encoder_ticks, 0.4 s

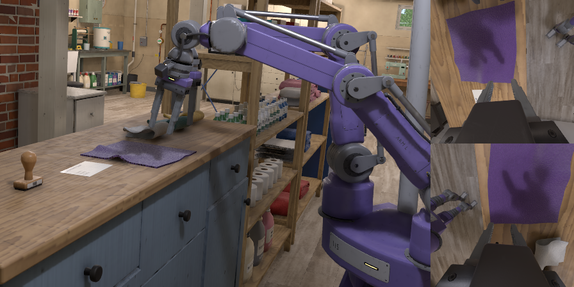R joints 23 8 86 1 85 -62, 431 -365 1126, 1 -2 -100, 62 -78 2, 38. L joints -36 42 69 1 73 -100, 543 -238 1132, 14 -20 -97, -68 69 -24, 40. Torso joints 323. Camera 1070 1073 1381, -45 -87 -20, -89 45 8
2312,2139,3023,2059,3010,1348,38,1638,2525,2833,2064,2874,906,40,323

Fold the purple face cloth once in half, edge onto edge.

2336,2121,3020,2070,3021,1243,38,1639,2521,2837,2066,2872,906,40,323
